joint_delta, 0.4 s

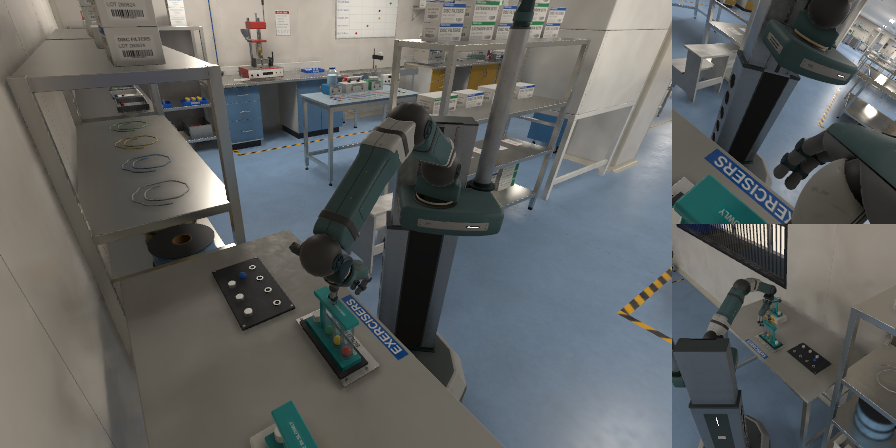R joints 29 50 72 97 -159, 466 -250 1024, -16 -16 -97, -71 71 0, 50, tips 15 14 124, 24 80 126, 6 79 125. Torso joints 709. Base. Camera 1084 -212 1587, -85 -9 -52, -11 99 1

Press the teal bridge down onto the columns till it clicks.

R500503525468478501t500500500i500501500m500500500 B500500500
